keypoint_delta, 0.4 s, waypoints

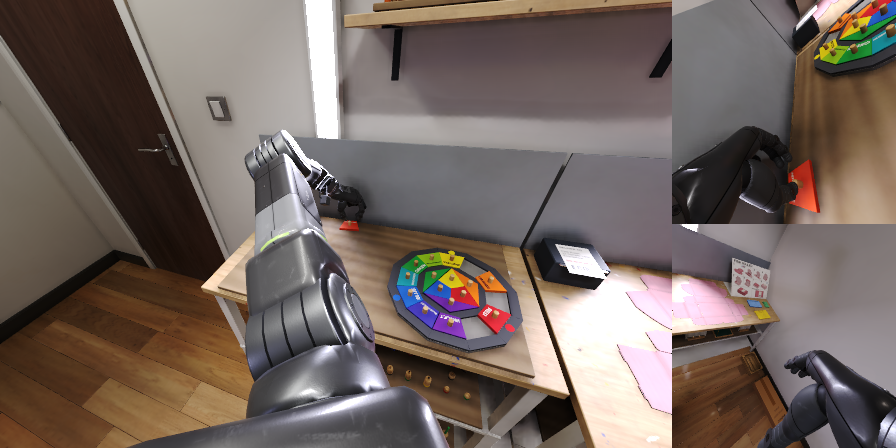R 365 29 -411, 0 100 0, 98 0 19, 96, tips 15 -12 123, 21 106 124, 4 106 125, -13 107 122, -28 104 102. L 32 515 744, 6 98 17, -99 9 -15, 27, tips 15 -26 125, 24 -68 126, 6 -68 125, -10 -41 65, -21 -39 59. Base. Head 79 36. Camera 582, -3 59 81, 100 5 0

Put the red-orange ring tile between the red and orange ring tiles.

R501500500 L492507507498500502498501502t500500500i500500500m500499500r500500500l500500500 B500500500
